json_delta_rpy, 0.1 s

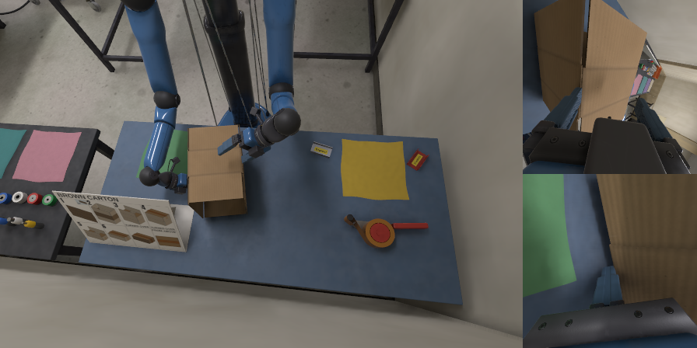R 539 -173 17, 0 64 -77, 1 77 64, 0. L 538 22 311, 9 -78 -62, 0 -62 79, 94. Base. Camera 894 133 1067, -35 -3 -94, 7 100 -6

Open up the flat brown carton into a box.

{"right": {"position": {"x": 0.0, "y": -0.1, "z": -0.1}, "rotation": {"roll": 0.5, "pitch": 0.0, "yaw": 0.0}}, "left": {"position": {"x": 0.0, "y": -2.6, "z": 0.2}}}
